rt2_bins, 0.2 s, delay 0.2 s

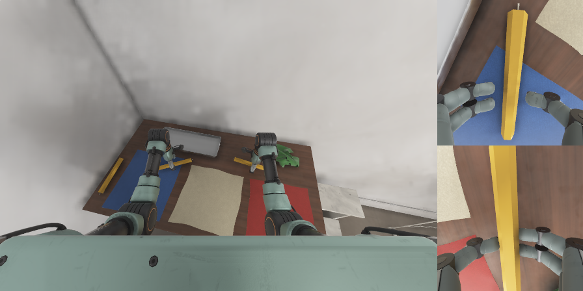R 503 -180 837, 1 4 -100, 94 -35 0, 20, tips 0 -21 129, 12 17 130, -12 17 130. L 523 260 830, -1 0 -100, -95 -30 1, 38, tips 0 28 130, 12 -27 130, -12 -27 130. Base. Head 0 55. Camera 144 8 1558, 56 0 -83, 0 -100 1

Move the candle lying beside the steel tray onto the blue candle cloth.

0 128 128 128 128 128 128 243 128 128 128 128 128 128 128 128 128 129 127 124 128 127 126 178 128 128 128 128 128 128 128 128 128 128 128 128 128 128
